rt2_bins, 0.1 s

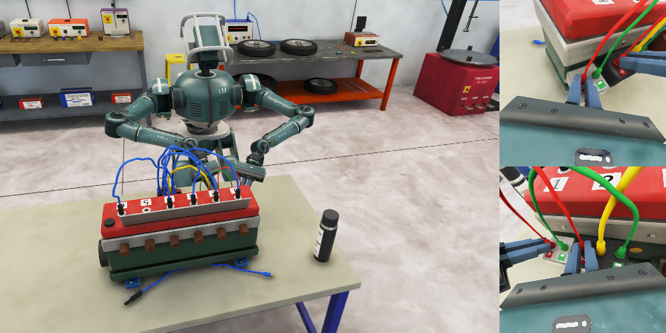R 599 -63 167, 76 33 -57, 39 -92 -1, 9. L 600 36 147, 66 -51 -55, -61 -79 2, 9. Base. Camera 1606 -260 954, -80 25 -54, 27 96 5

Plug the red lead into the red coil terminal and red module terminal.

0 128 128 128 128 128 128 255 128 128 128 129 128 128 255 128 128 128
